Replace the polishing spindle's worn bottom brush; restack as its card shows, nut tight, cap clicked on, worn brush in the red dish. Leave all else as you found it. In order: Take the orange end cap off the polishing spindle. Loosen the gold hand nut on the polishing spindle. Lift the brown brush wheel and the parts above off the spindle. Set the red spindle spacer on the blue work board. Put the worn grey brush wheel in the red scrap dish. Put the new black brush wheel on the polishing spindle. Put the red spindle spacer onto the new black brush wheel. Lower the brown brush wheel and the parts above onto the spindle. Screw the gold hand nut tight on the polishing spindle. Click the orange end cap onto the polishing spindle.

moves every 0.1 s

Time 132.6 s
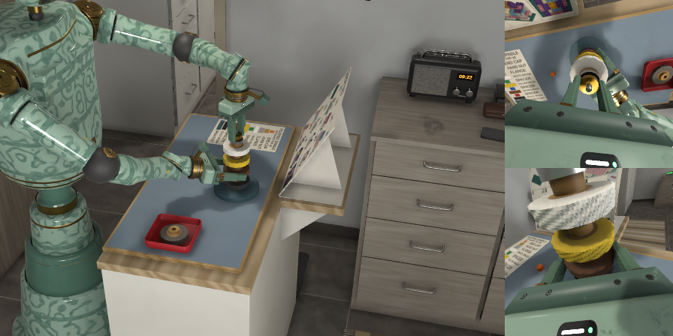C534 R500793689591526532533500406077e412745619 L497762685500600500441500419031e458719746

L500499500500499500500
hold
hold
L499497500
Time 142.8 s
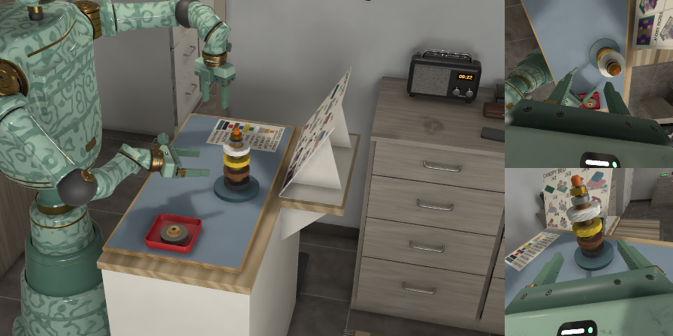C534 R473781680591526531532501405100e402745596 L482739694500600500581500441059e460697762

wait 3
R499500500
hold
R500500501
R500500501
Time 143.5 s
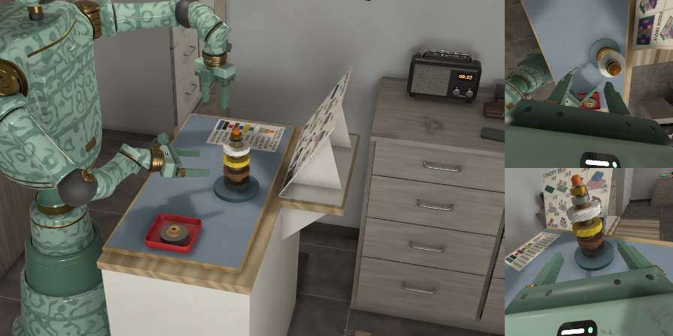C534 R473781680591526531532501405100e402745596 L482739694500600500581500441059e460697762

hold
hold
hold
hold
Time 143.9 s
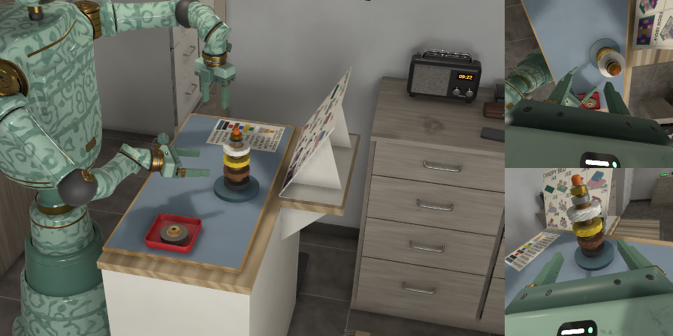C534 R473781680591526531532501405100e402745596 L482739694500600500581500441059e460697762

hold
hold
hold
hold
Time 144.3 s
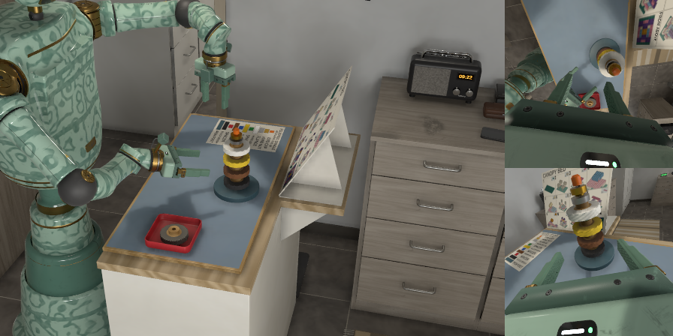C534 R473781680591526531532501405100e402745596 L482739694500600500581500441059e460697762

done
